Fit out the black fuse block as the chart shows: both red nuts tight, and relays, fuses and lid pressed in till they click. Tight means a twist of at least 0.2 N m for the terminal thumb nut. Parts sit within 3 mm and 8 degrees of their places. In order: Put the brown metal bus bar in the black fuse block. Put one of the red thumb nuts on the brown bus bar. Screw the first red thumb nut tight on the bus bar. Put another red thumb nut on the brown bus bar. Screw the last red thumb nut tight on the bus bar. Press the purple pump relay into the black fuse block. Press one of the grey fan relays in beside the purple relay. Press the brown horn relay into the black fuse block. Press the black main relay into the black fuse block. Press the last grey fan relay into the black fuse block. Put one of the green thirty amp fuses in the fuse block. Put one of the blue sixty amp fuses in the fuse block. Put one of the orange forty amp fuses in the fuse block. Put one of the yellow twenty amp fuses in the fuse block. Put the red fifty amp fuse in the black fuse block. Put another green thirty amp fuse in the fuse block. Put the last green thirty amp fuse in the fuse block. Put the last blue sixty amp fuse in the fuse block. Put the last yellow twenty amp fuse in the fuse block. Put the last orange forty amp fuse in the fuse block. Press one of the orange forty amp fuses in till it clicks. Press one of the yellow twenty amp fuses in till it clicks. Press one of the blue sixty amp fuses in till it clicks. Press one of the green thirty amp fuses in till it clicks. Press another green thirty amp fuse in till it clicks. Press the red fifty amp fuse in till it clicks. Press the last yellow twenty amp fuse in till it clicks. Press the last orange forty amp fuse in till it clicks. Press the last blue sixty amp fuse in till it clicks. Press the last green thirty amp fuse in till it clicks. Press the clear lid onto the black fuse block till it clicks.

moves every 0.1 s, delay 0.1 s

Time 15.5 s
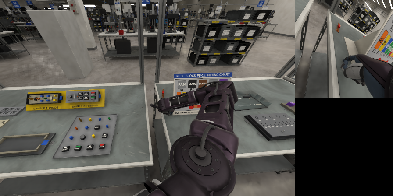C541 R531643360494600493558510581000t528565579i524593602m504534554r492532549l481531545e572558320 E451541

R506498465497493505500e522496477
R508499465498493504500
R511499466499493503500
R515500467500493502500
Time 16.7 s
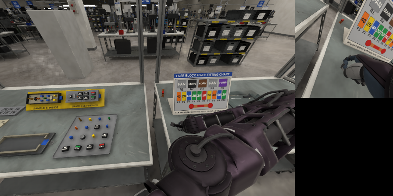C541 R546636329486598487536517592000t528565579i524593602m504534554r492532549l481531545e591544290 E451541

R498484500
hold
hold
hold
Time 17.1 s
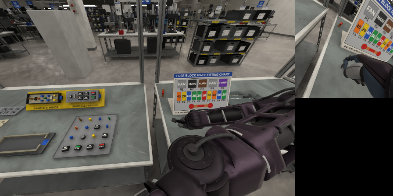C541 R546630329486598487536517592000t528565579i524593602m504534554r492532549l481531545e592541288 E451541

R499500500
R497500501
R489500511500502499500
R479500522500504499500
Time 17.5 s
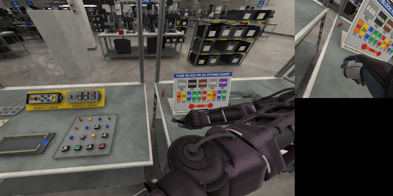C541 R546630329486598487536517592000t528565579i524593602m504534554r492532549l481531545e591542291 E451541

R472500533499507498500
R470500540499509497500
R475501544499509497500
R482501546499510497500
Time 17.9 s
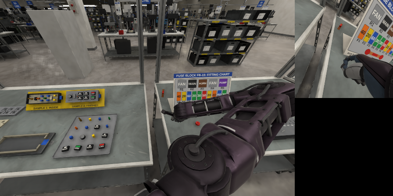C541 R535630344488598487546517587000t528565579i524593602m504534554r492532549l481531545e582550308 E451541

R487500548500510495500
R490501548501509493500
R491502550501509492500
R491502550500508492500
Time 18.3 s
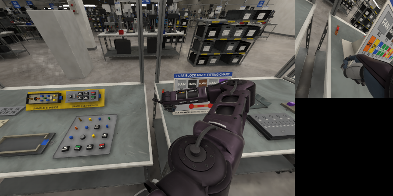C541 R530631365494599488560514579000t528565579i524593602m504534554r492532549l481531545e570556322 E451541

R493501549499504492500
R495501548499499491500e465509522
R498502547499493491500
R499503546499490491500
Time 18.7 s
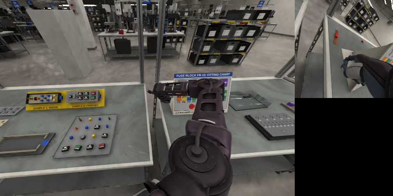C541 R528632386505599485564508577000t528565579i524593602m504534554r492532549l481531545e555561331 E451541

R502507544500488492500
R503509541502487493500
R503508534503488494500
R503506526502490495500
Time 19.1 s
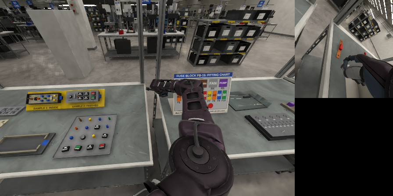C541 R529636405517598486551503586000t528565579i524593602m504534554r492532549l481531545e541566336 E451541

R503504514
hold
hold
hold
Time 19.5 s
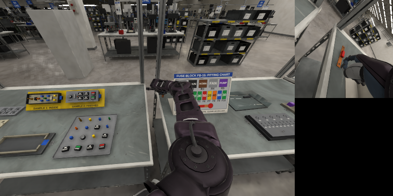C541 R529637410521597488545501589000t528565579i524593602m504534554r492532549l481531545e537568337 E451541

hold
R500499499
hold
hold
R500506496
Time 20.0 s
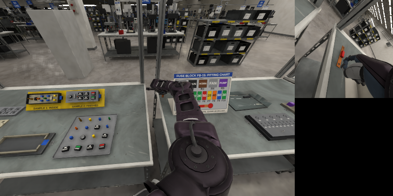C541 R529637411521597489545501589000t528565579i524593602m504534554r492532549l481531545e537568337 E451541

R500514494
R500514495
R500510497
R500508498
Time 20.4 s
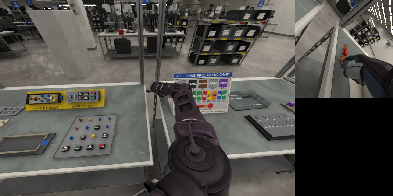C541 R530643409521597489545501589000t528565579i524593602m504534554r492532549l481531545e536571336 E451541

R500507498
R499505494500501500500
R499505491499503501500i501498501
R500503490499504502500
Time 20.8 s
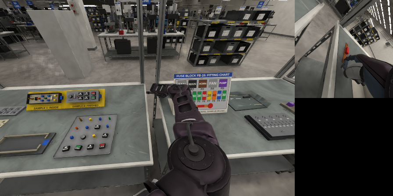C541 R529644408521597490546500589000t528565579i525599599m504534554r492532549l481531545e537571337 E451541

R500502488498504502500
R499501485498504502500i500492503
R499501482498504502500i500490504
R499501481497505503500i499490504
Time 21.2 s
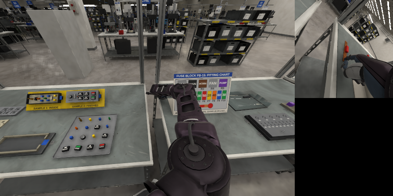C541 R529644403517598489551501586000t528565579i525599599m504534554r492532549l481531545e542570336 E451541

R500501480497506503500
R500502479498506503500i499489504
R500502481498505503500i499489504
R500502487i499488504
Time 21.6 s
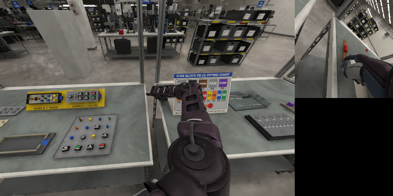C541 R529644396513598487558503582000t528565579i525597600m504534554r492532549l481531545e547568334 E451541

Ri498488504e499496501
hold
hold
Ri499489504
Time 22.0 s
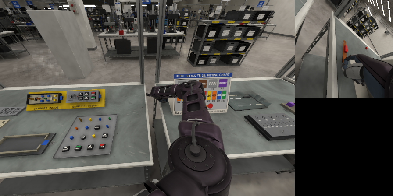C541 R529644395512598487558503581000t528565579i524594601m504534554r492532549l481531545e547567334 E451541

R500503496498501501500i500488504
R499503487499503503500
R500503476499505505500i499487504
R500503470499507506500i499487504
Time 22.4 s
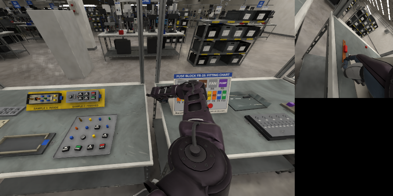C541 R528644390509599488561504579000t528565579i525593601m504534554r492532549l481531545e551565333 E451541

R500504469499507506500
R501504468499505506500
R503504467498501506500
R504504466498498505500
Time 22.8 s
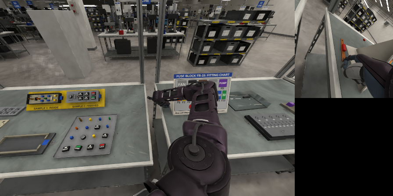C541 R529644378500600491565507575000t528565579i526593602m504534554r492532549l481531545e559562329 E451541

R505504466497496505500i497487504
R505504466497495506500i496487504
R505503466497495506500i497493502
R504502467497495505500
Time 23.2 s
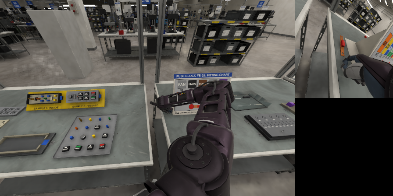C541 R530643365494599491559511580000t528565579i525589603m504534554r492532549l481531545e568558323 E451541

R505503467497495505500
R505503467497495505500i497495501
R505503467497494504500
R507503467498494503500i497495502
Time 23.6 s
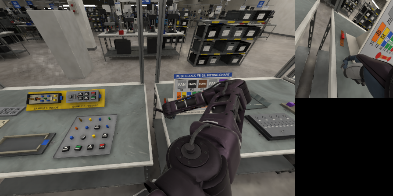C541 R532643352489599490552514584000t528565579i524591602m504534554r492532549l481531545e575554318 E451541

R509503467498494503500e514493485
R511503469498494502500
R514503470498494502500i498493502
R518503471498495502500i498494502
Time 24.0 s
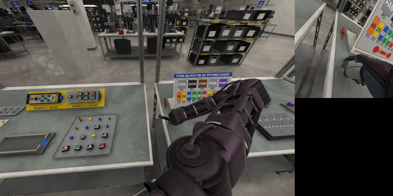C541 R537643340487599489543515589000t528565579i524593602m504534554r492532549l481531545e580550311 E451541

R519503473498495502500
R520503476498495501500i498493502
R519501479498496501500
R512490487
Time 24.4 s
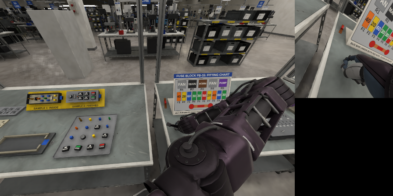C541 R545643330486598489536516592000t528565579i524591602m504534554r492532549l481531545e585544304 E451541

R504478494
R499472498499500500500i500502499
R498473499i501506498
R498483499
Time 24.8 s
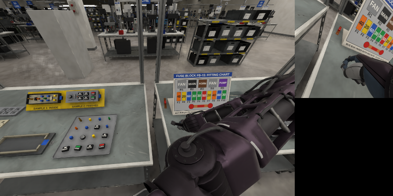C541 R546633329486598487536517592000t528565579i523588603m504534554r492532549l481531545e587536296 E451541

Ri501504499
hold
hold
R499500500
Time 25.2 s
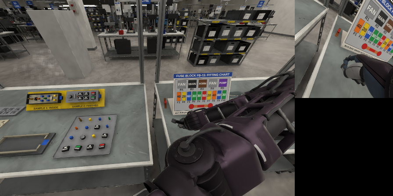C541 R546631328486598487536517592000t528565579i524593602m504534554r492532549l481531545e587535296 E451541

hold
R498500501
hold
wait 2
R498500500
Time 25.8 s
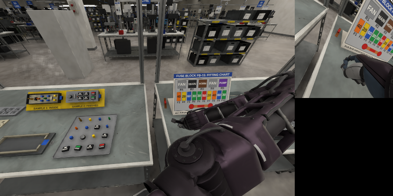C541 R546631329486598487536517592000t528565579i524593602m504534554r492532549l481531545e587535296 E451541

R497500500 B500500499
R494500501500499500500 B499499497
R491500501500498500500 B498498494
R488500502500498500500 B498497491
R486500502500498500500 B497497488
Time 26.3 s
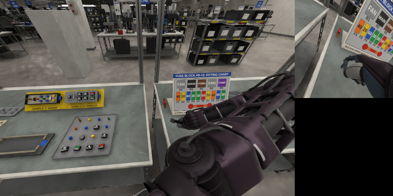C541 R544632329486598487534517592000t528565579i524593602m504534554r492532549l481531545e587536298 E451541

R483500502500497500500 B496496486
R480500502500497500500 B496495484
R478499503500497500500 B496495483
R476500503500496500500 B495495481
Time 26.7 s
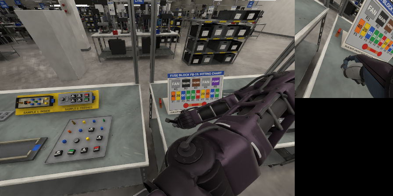C541 R537632331487598486531517594000t528565579i524593602m504534554r492532549l481531545e585540303 E451541

R474500502500495500500 B495494480
R473500501500495500500 B494494478
R473500501500496500500 B494494478
R473500501501496500500 B494493478
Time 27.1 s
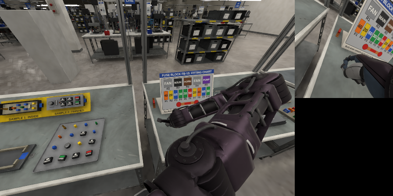C541 R526632331488598485524517595000t528565579i524593602m504534554r492532549l481531545e581546310 E451541

R472500501500495500500 B494493477
R472500501500495500500 B494493477
R473499500500496500500 B495494478
R473499499500496500500 B495494479
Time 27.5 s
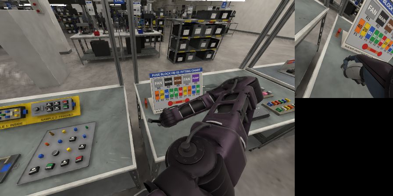C541 R514632332489598485518517597000t528565579i524593602m504534554r492532549l481531545e575553318 E451541

R474500499500495500500 B495494480
R476500498500496500500 B495495481
R479500498500497500500 B495495482
R481500498500497500500 B496495484
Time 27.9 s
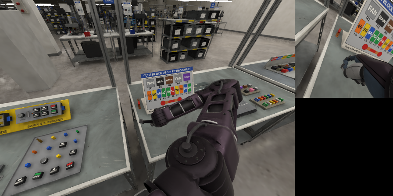C541 R504632332490598484512517598000t528565579i524593602m504534554r492532549l481531545e568559323 E451541

R484500498500497500500 B497496487
R486500499500497500500 B497497489
R488500498 B498498491
R492500498 B498498493
